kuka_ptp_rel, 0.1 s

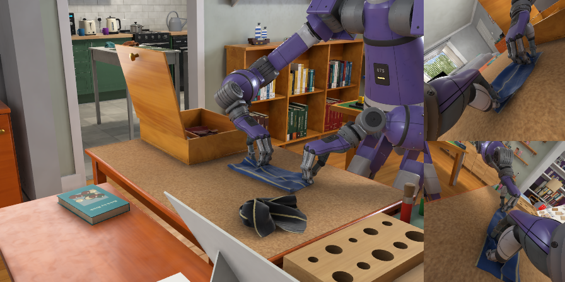R joints 58 38 -48 85 90 -71 -72, 447 -113 799, -1 10 -100, -11 99 10, 31, tips 15 24 124, 21 70 125, 4 70 125, -13 71 122. L joints 22 32 -37 119 0 -46 30, 428 67 798, 28 -13 -95, -87 39 -31, 0, tips 16 -43 124, 23 -51 126, 3 -46 125, -13 -47 121. Torso joints 453. Base. Camera 1250 804 1239, -54 -79 -30, -82 57 -1

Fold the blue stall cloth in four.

R: PTP_REL {A1 -0.05, A2 0.13, A3 0.08, A4 -0.03, A5 0.11, A6 -0.05, A7 -0.17}
R: GRIP(31.8)
